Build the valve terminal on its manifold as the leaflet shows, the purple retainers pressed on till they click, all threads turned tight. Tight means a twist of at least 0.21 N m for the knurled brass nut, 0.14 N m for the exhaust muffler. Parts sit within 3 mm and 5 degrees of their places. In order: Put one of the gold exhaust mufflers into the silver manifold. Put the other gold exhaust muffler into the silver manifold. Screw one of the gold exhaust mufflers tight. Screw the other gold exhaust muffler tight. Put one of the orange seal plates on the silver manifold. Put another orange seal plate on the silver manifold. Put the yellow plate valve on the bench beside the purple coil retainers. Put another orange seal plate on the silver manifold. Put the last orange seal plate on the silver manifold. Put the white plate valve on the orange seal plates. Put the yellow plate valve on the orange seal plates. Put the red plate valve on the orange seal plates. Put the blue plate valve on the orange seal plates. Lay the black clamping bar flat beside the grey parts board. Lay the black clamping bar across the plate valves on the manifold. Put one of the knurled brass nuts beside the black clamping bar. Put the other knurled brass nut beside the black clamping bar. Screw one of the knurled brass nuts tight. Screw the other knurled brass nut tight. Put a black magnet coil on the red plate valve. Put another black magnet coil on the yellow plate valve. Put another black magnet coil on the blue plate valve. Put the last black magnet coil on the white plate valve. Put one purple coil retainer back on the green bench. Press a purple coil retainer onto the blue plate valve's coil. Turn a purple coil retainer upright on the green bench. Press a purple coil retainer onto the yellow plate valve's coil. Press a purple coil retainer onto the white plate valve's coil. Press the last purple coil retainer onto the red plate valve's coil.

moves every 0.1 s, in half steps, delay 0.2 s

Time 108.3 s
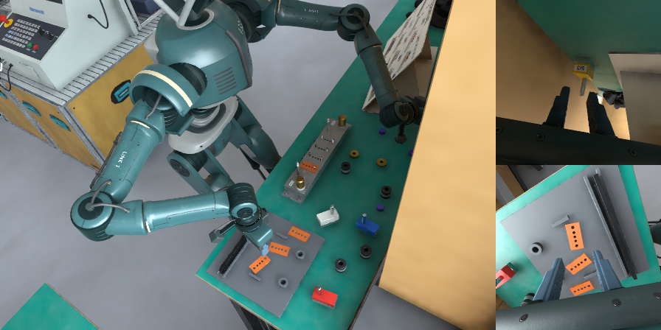C550 R465721363500600500435500576043e393649354 L608723473573547549445500583026e550657508

hold
hold
hold
hold
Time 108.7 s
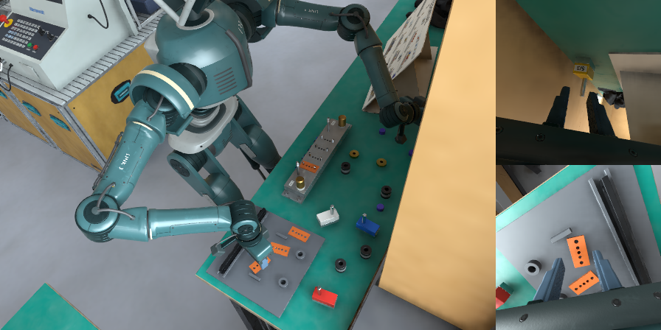C550 R464730361500600500437500578043e394651354 L608723473573547549445500583026e550657508

R501522502
R501540502
R501540502
R500526500
